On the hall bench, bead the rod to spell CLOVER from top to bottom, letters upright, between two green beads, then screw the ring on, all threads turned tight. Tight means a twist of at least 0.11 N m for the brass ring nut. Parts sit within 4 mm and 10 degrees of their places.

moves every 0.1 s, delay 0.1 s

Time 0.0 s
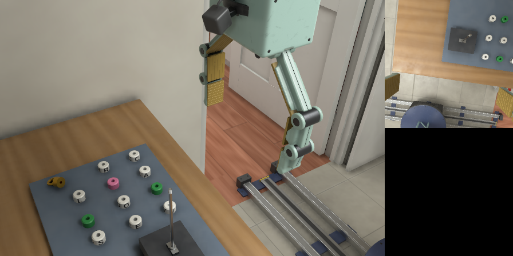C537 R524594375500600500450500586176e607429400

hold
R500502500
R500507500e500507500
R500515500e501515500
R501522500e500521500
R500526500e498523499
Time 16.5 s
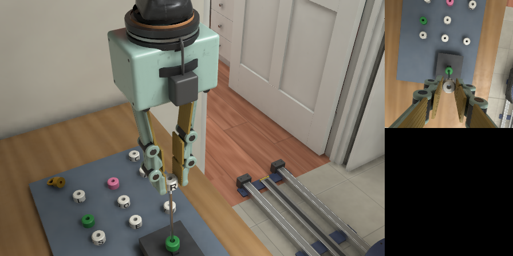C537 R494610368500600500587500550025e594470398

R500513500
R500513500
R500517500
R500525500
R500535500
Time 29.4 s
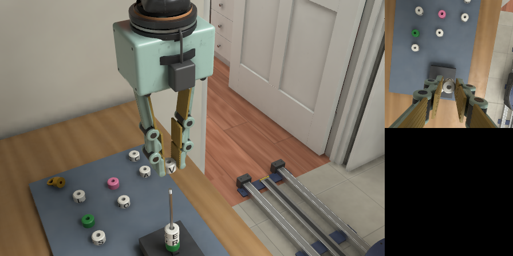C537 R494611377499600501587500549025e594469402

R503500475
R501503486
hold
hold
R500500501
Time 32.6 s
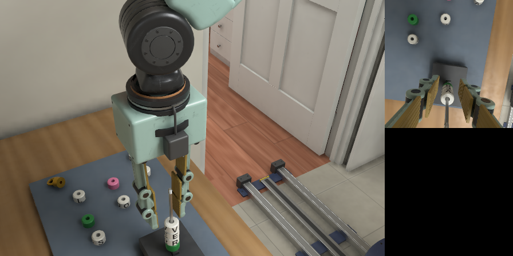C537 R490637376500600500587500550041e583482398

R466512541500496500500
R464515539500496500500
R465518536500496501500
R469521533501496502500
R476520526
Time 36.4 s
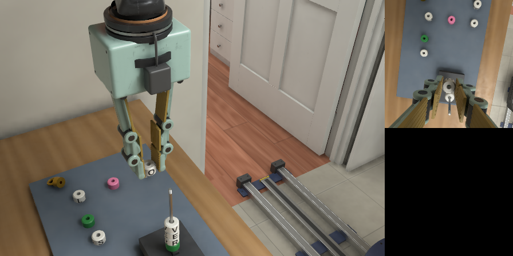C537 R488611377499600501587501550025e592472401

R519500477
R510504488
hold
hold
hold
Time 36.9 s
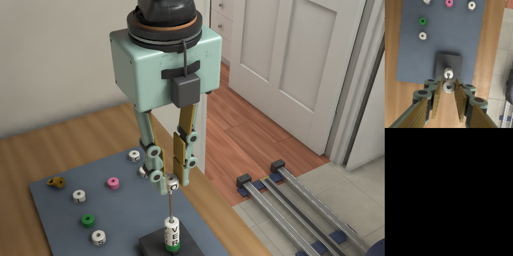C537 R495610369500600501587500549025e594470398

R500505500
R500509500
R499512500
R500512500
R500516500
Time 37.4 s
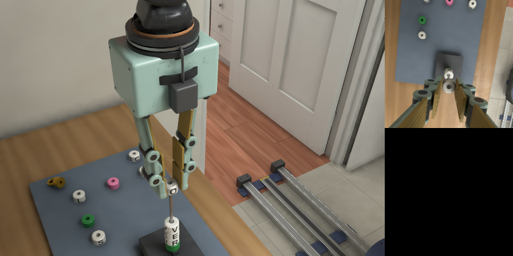C537 R494614369500600500587500549025e593472398

R500521500
R500528500
R500533500
R500531500
R500523500
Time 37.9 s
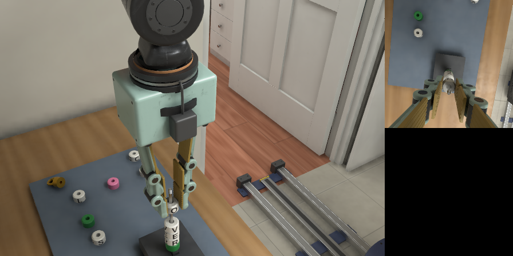C537 R494628369501600501587499549025e587478396

R500511500
hold
hold
hold
R500500500500500500516
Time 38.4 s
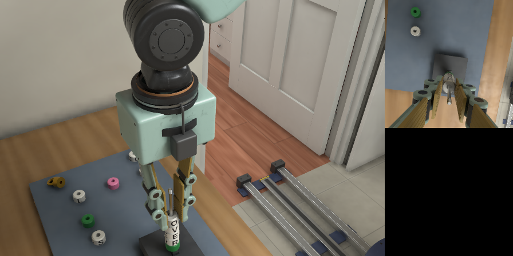C537 R494633369500600500587500549025e586479396

hold
hold
hold
hold
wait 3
R493500512
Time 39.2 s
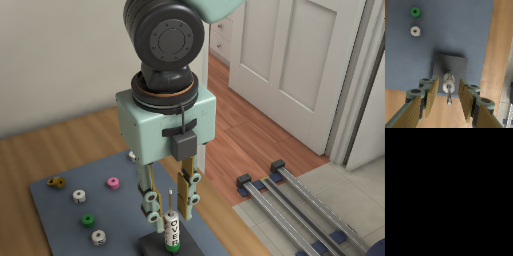C537 R494633369500600500587500549041e586479396

R485500524
R473503532499502500500
R464506533499504500500
R458510532500505500500
R455511529500506501500
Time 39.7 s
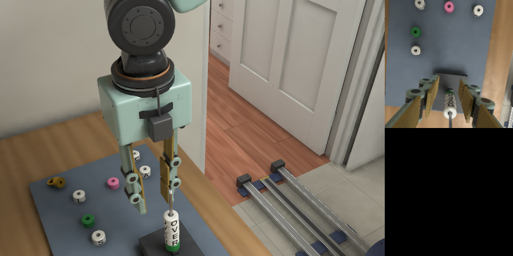C537 R484634381500600500588500547041e580485403

R454511527501507501500
R453511528501507502500
R453512526500506502500
R454512527500506502500
R456518525501506502500
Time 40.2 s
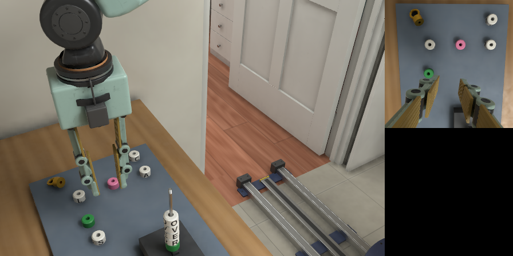C537 R457640398502600499594498535041e561512413

R461523522501505502500
R471524515
R481522510
R491513504
hold
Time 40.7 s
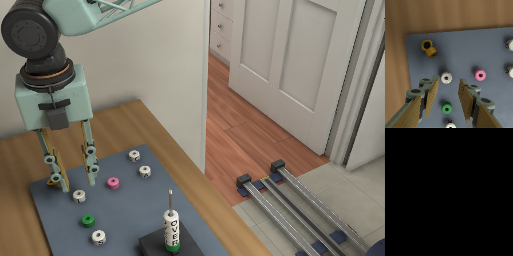C537 R442650407502600500595498530041e553531417

hold
hold
R500511500500500501500
R499519500
R499523500
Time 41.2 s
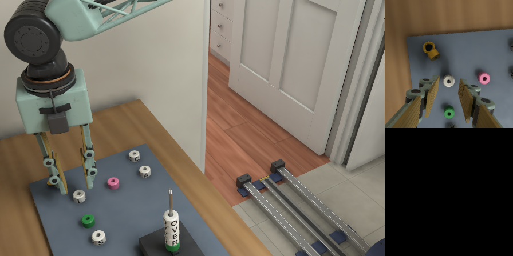C537 R441653407500600500595500530041e552532417

R500519500
R500510500
hold
hold
R500500500500500500460
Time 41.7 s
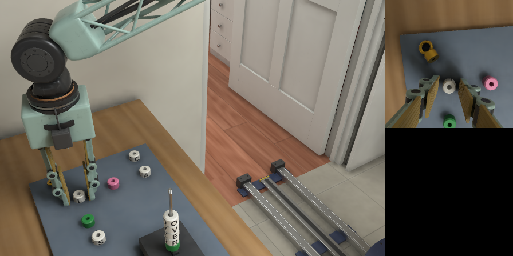C537 R441660407500600500595500530041e551535417

hold
hold
hold
hold
hold
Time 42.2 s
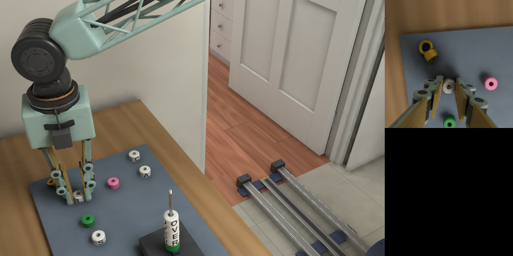C537 R441660407500600500595500530025e551535417

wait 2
R501487500
R502473499
R508460495
R514458490500499500500
R522459484500497499500
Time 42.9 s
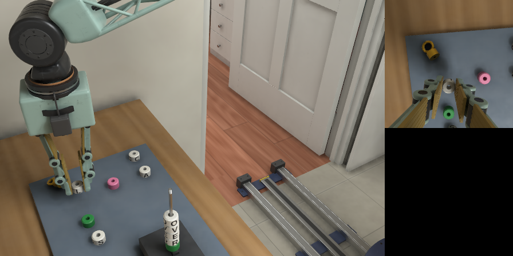C537 R443648405499600500595501530025e556522416

R529462479500495499500
R533469476501495498500
R535469475501495498500
R535471475500495498500
R536471475500495497500
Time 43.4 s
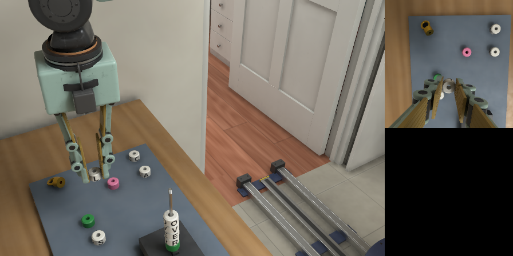C537 R459629393498600501592502538025e570497409

R535470475500495498500
R534471475500495498500
R535471475500495498500
R535474475499495497500
R537481474499496497500
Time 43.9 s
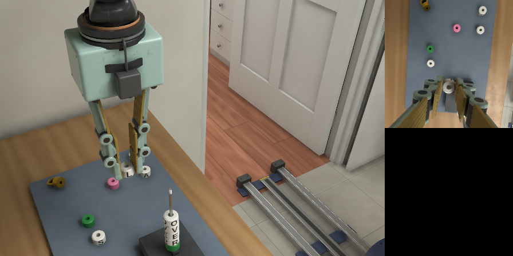C537 R477615381498600501589502546025e583481404

R536489474500498498500
R530497478500499498500
R522501484
R510504492
hold
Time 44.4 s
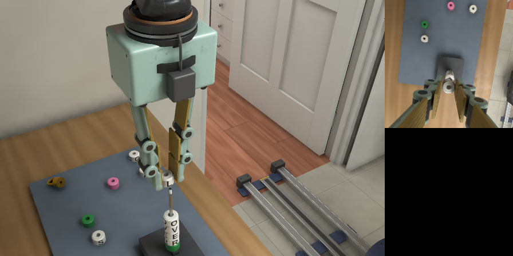C537 R494610369499600500587501549025e595470398

hold
hold
R500500500
R501503500
R501508500
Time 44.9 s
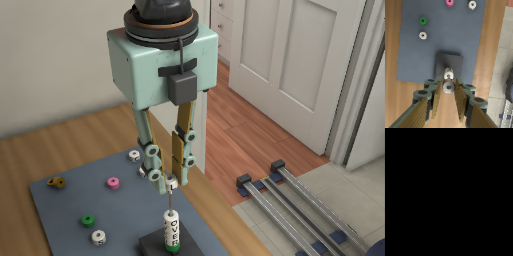C537 R494610369500600500587500549025e594470398

R500512499
R500513499
R500517500
R500525501
R499529500
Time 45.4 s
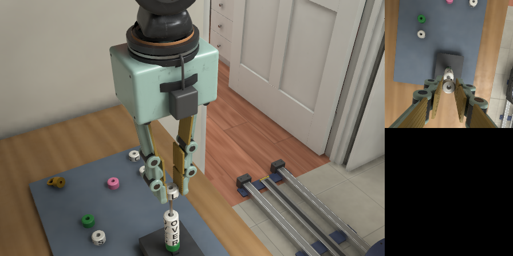C537 R495618369500600500587500549025e591474397

R500528500
R500519500
R500509500
hold
hold
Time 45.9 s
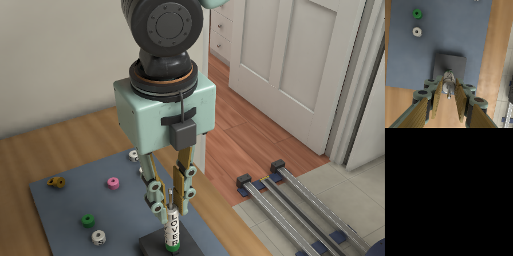C537 R495628369500600500587500549025e588477396

hold
hold
R500500500500500500516
hold
hold
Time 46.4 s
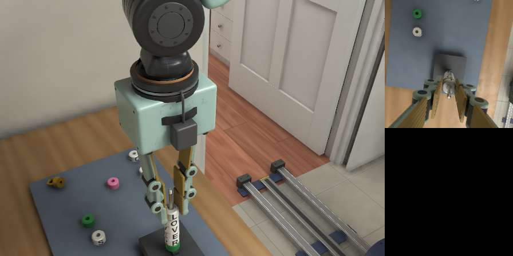C537 R494628369500600500587500549038e588477396

hold
hold
hold
R493500513
R486500527
R481503540500499500500
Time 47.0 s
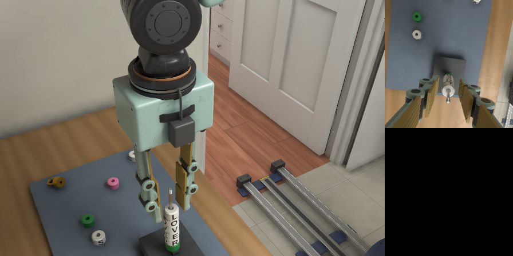C537 R492628374500600500587500549041e587478399

R480506546500497500500
R480508551500496500500
R481509553500496501500
R482509552500496501500
R482510552501495501500
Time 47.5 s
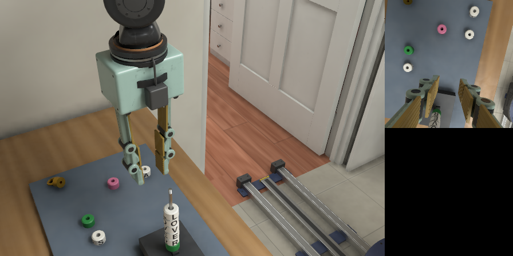C537 R481632401501600499583500555041e579483415

R482510552501495501500
R483509552501495501500
R482509552501496501500
R482512550501496501500
R485520544501497501500
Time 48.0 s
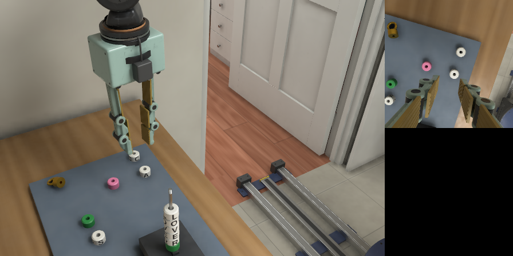C537 R472637429501600499578500562041e572492431

R489530535502498501500
R492532522502499501500
R496526512
R498514505
hold
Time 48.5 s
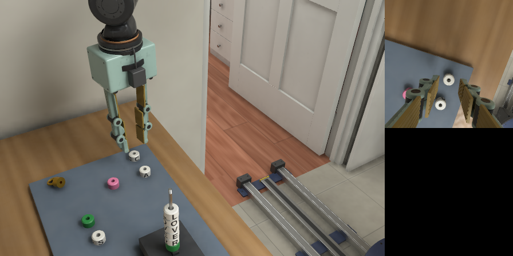C537 R468650441501600499577500564041e566501437

R500499499
hold
hold
hold
R500510500
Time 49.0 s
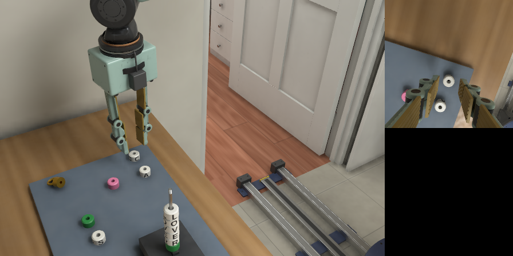C537 R468651440500600500577500564041e566501437

R500520500
R500524500
R500518500
R500510500
R500504500
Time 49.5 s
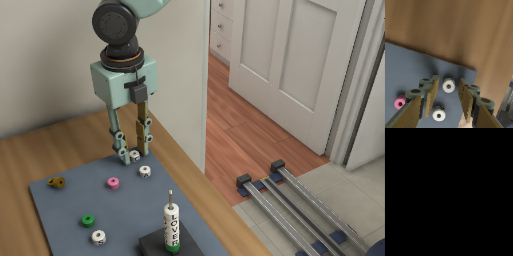C537 R468660440500600500577500564041e563506437

hold
R500500500500500500460
R500500500
hold
hold
hold
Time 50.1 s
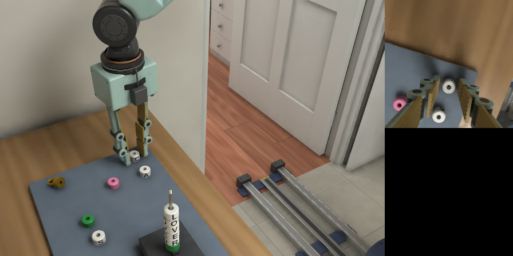C537 R468660441500600500577500564026e563506437

hold
hold
hold
R500485499
R501470496
R505457488500501500500
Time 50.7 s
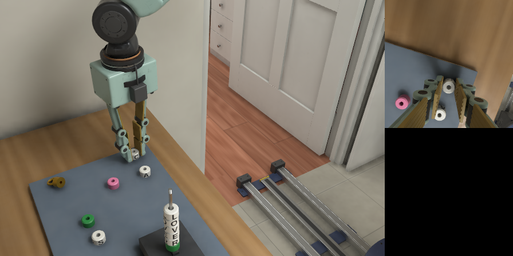C537 R468654440500600500577500564025e565502436

R508457478
R513460467500502499500
R515465459500504499500
R517471455500504498500
R517472454500504498500
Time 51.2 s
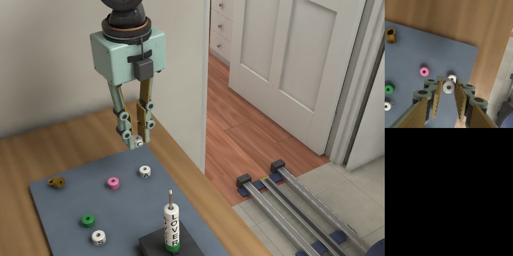C537 R475633422499600501580501560025e576486426

R517473454499504499500
R517472454499504499500
R518472454499504499500
R517473454499504498500
R517473454499503498500
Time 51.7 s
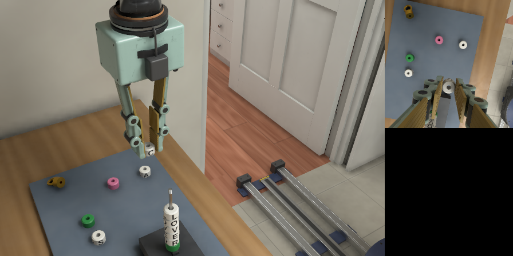C537 R484618397499600501585501553025e586475412

R517474453499503499500
R518480452499503499500
R517488453499502499500
R514498461499501499500
R511503472
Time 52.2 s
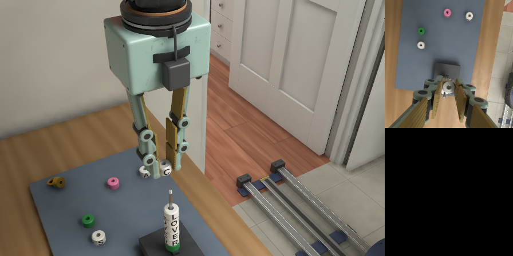C537 R493609373499600501587500550025e594470400

R505503485
hold
hold
R500500501
R500501500
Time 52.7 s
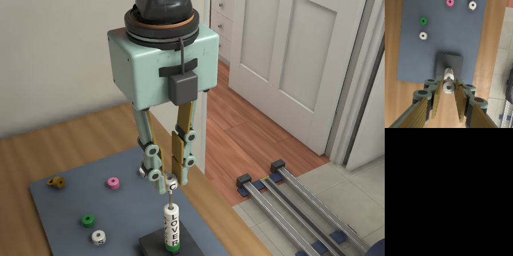C537 R494610369500600500587500550025e594470399

R500504500
R500508500
R500511500
R500512500
R500515500
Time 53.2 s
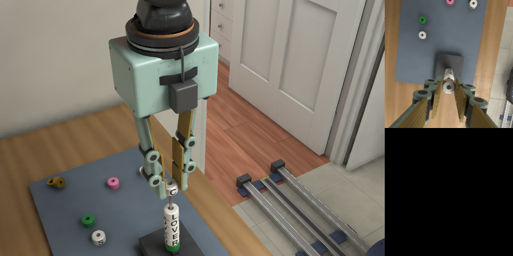C537 R494615369500600500587500550025e593472398

R500518500
R500520500
R501519501
R501512501
R500504500
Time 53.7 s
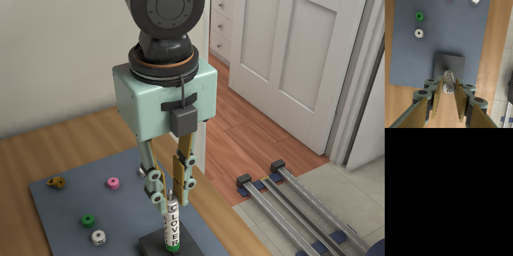C537 R494624369500600500587500550025e590475397

hold
hold
R500500500500500500516
hold
hold
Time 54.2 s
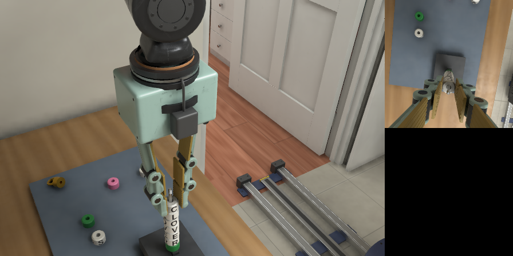C537 R494624369500600500587500550027e590475397

hold
hold
hold
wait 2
R494500510
R487500520
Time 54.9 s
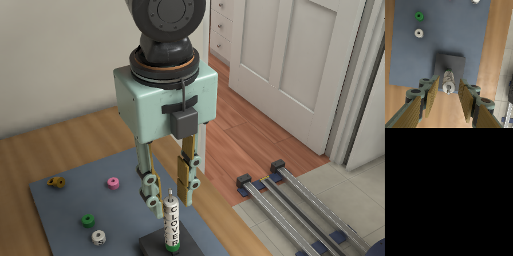C537 R494624369500600500587500550041e590475397

R477504527
R469509525
R461514520
R459518515
R457519512
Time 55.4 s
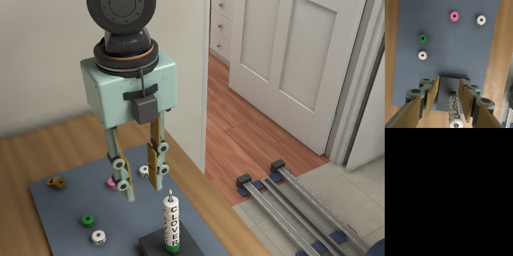C537 R479628381501600499587499550041e581484403

R456520511
R457521511
R459524511
R465529509
R473534506
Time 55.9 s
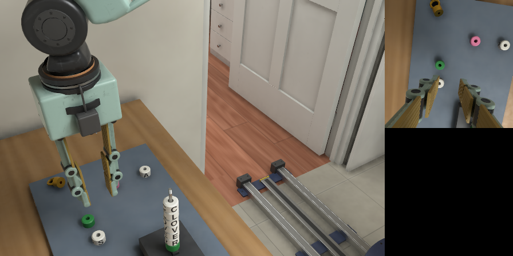C537 R455641388502600500587498550041e562513407

R482530504
R489523502
R495511501
R499504500
hold
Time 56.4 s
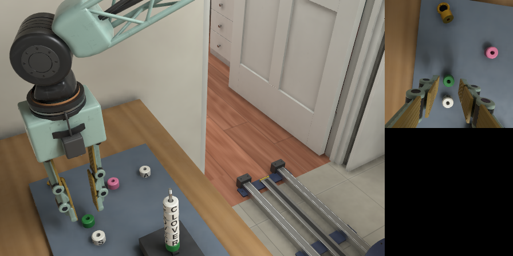C537 R449651390501600500587499550041e557523407

hold
R500510500
R500520500
R499524500
R499519500
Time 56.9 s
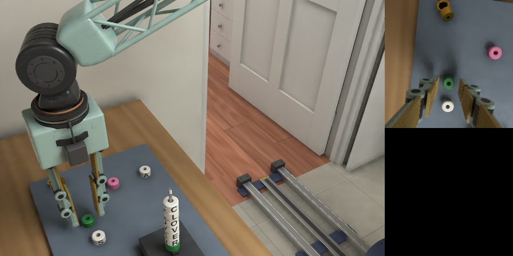C537 R449658389500600500587500550041e556526407

R500509500
hold
hold
R500500500500500500460
hold
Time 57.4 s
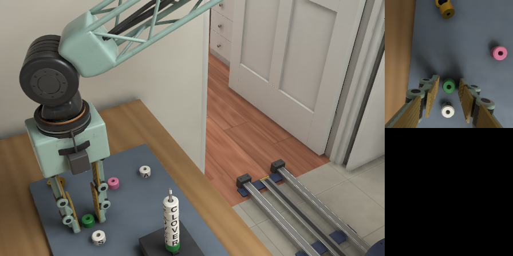C537 R449660389500600500587500550041e556527407

hold
hold
hold
hold
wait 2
R500487500
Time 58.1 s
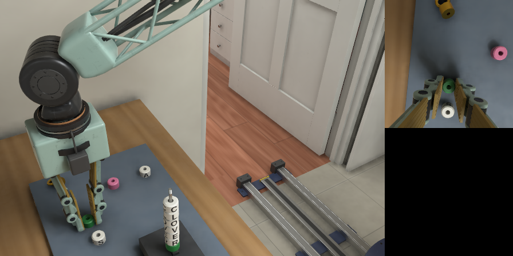C537 R449660389500600500587500550024e556527407

R502474499
R507460497
R512456494
R520455491
R527459488
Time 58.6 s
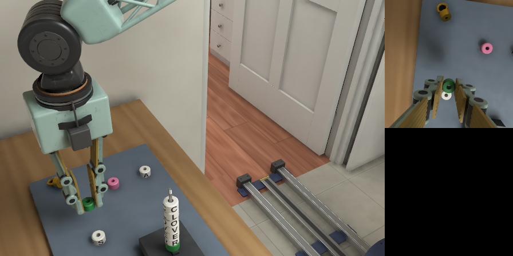C537 R454641387499600500587501550024e563510406

R532462485
R533463484
R533464484
R533465485
R534465484
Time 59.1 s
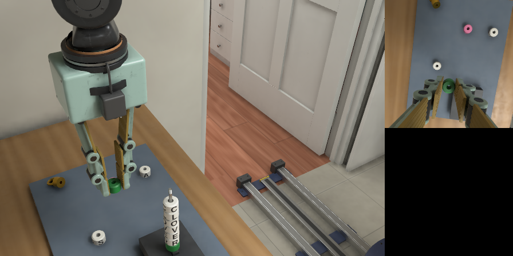C537 R472621379498600500587502550024e578487403

R535466484
R537475483
R539485482
R533496484
R524501488
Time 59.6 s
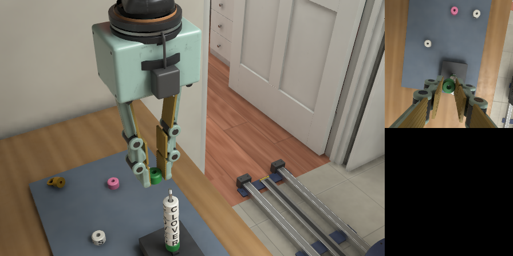C537 R490610371498600500587502549024e591473400

R512503493
hold
hold
hold
hold
